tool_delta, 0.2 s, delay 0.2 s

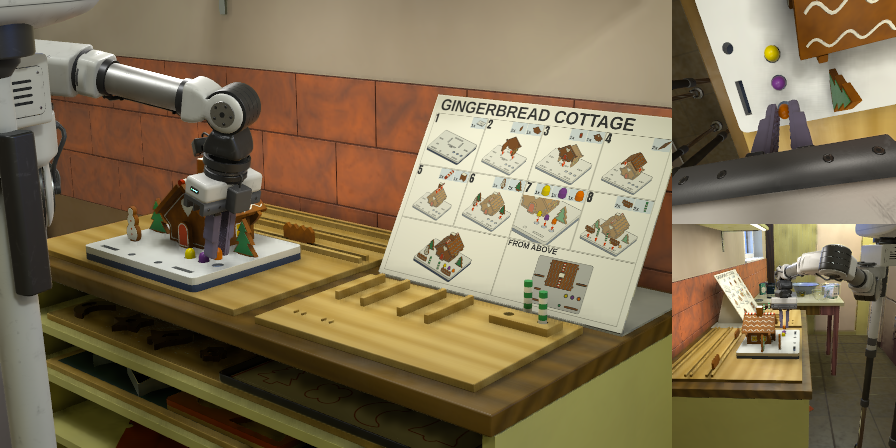R -191 448 1562, -17 97 16, 69 0 72, 13. Base. Camera 1360, -1 26 97, 100 2 0

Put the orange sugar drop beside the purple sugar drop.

R498500504500500500495
